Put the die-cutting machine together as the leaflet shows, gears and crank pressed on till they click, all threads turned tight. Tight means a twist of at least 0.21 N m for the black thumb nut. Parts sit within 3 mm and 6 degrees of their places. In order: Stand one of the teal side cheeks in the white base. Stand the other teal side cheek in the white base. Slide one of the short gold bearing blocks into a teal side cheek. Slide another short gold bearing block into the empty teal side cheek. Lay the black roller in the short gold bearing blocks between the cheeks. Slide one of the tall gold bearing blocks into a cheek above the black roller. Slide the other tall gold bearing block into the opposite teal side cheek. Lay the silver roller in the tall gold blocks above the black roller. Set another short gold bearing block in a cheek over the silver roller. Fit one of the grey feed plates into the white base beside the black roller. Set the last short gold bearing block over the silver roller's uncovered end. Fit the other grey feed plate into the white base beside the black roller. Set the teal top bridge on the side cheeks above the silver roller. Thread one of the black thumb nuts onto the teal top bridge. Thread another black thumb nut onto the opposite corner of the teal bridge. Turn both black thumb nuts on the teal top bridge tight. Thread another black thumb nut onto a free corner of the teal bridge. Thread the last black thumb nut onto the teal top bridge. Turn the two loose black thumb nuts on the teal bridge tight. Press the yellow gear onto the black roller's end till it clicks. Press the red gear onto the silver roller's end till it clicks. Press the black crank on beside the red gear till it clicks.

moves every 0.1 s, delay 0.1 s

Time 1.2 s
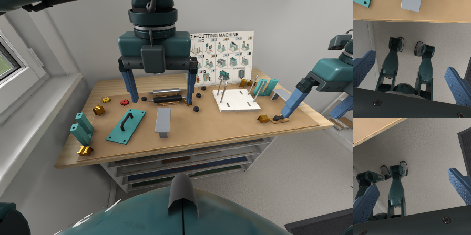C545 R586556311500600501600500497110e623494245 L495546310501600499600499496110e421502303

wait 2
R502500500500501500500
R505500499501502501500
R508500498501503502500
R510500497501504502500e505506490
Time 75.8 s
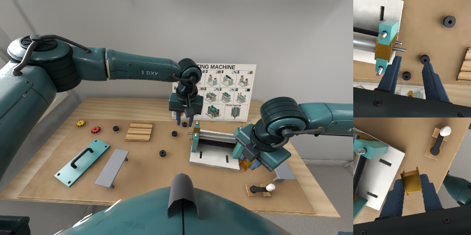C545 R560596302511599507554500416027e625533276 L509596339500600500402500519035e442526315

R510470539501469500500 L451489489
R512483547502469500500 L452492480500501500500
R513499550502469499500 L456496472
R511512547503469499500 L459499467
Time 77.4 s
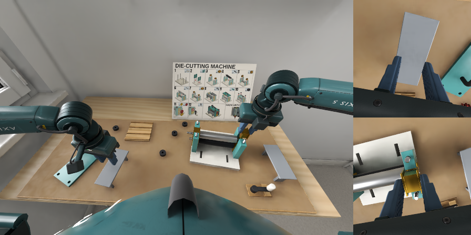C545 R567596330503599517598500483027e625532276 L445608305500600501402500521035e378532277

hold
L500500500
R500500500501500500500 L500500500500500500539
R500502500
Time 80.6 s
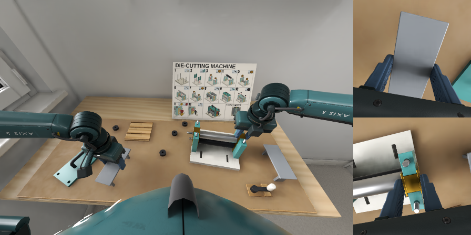C545 R567604331504598518599499483027e625535277 L448615306500600501404500529057e382533282

R519477489497498501500 L549486504502523500500e538487540
R537487480495496500500 L552493504502523500500e545492540
R545496476494496501500 L554497503502523500500e549497537
R545504477494496501500 L553500503502523500500e551499532
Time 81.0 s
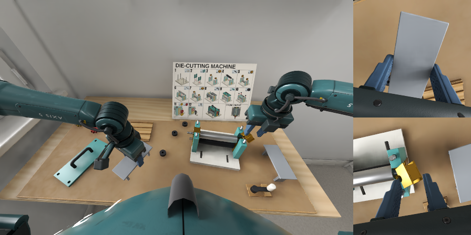C545 R576596326503599513599499486035e630533268 L468609307500600503419498558057e398528299

R542513478494496500500 L552500504502523500500
R539521479494496500500 L553499504502523500500
R533526483495496501500 L552500504502523501500
R525527487495497501500 L552500504502523501500
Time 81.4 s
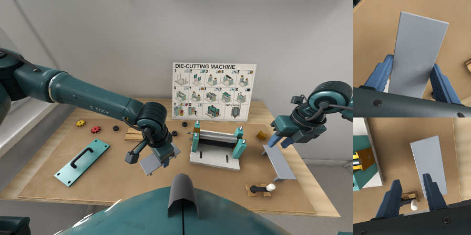C545 R594601316501600504600499493035e636536251 L492609309501600506444496583057e421529311

R513516493 L552499504502522501500
R504505498 L551499504502522501500
L551499503502523501500
L551500503503523502500
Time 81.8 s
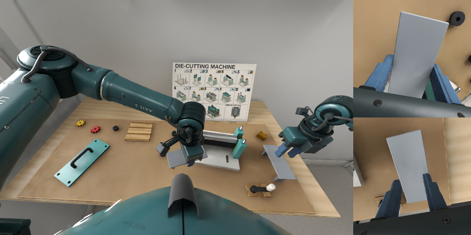C545 R601609312500600500600500496035e636538247 L515609310501600508477492597057e444531316

L552500504503523502500
L549502507502521502500
L535508515501514501500
L520512520501507500500
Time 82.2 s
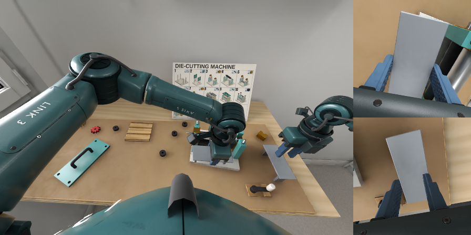C545 R601609312500600500600500495035e636538247 L538609312501599511511489599057e465534313

L508509516
hold
hold
L499500500
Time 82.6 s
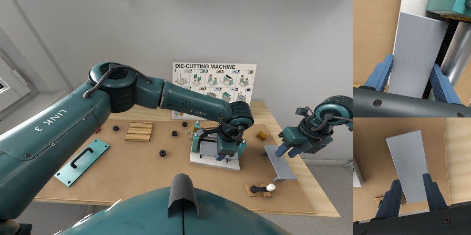C545 R601609312500600500600500495035e636538247 L543613318502599512518488598057e470537312

hold
hold
R500500500500500500539 L500504501499500501500
R500501500 L499509502498501501500
R500508499 L499509501
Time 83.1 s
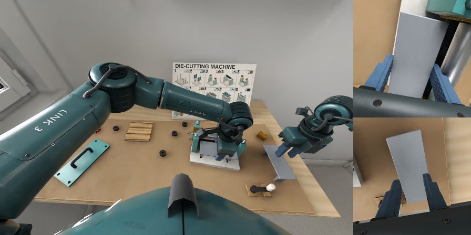C545 R601609312500600500600500495038e636538247 L543613318502599512518488598057e470538312

R500515499 L500506501
R500520499 L500505500
R500522499 L500505500
R500518500 L500505500
